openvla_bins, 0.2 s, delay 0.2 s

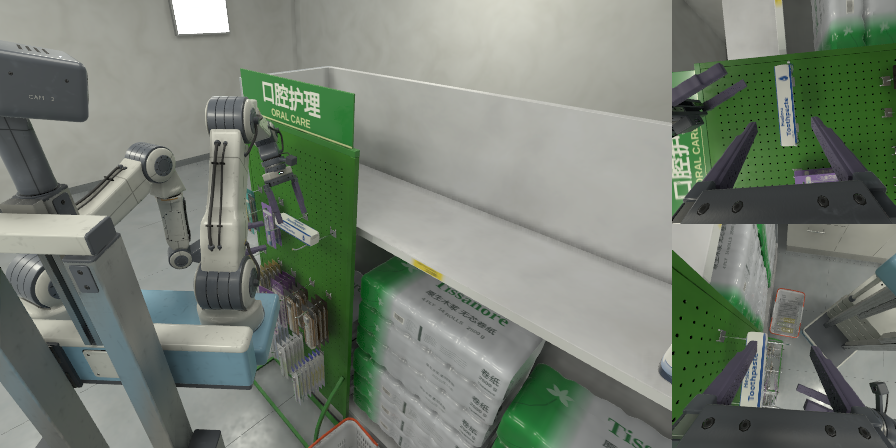R -133 -29 1078, 30 93 20, -72 36 -60, 78. L -239 39 1149, 90 -22 37, -1 85 52, 80. Camera 627, 1 -85 -52

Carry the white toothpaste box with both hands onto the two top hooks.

128 128 128 128 128 128 248 128 128 128 128 128 128 254
